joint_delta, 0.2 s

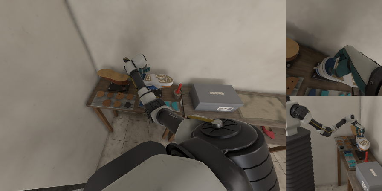R joints 40 6 67 -21 -80 43, 618 -357 209, 0 -1 -100, 68 -74 1, 18, tips 15 24 125, 15 70 125, 6 43 74, -10 40 66, -22 39 60. Torso joints 438. Base. Head -30 52. Camera 59 -41 754, 54 -31 -79, -50 -87 0

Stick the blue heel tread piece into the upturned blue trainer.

R497500499500503501500t500500500i500500500m500500501r500500500l500500499 B500500500 E500500
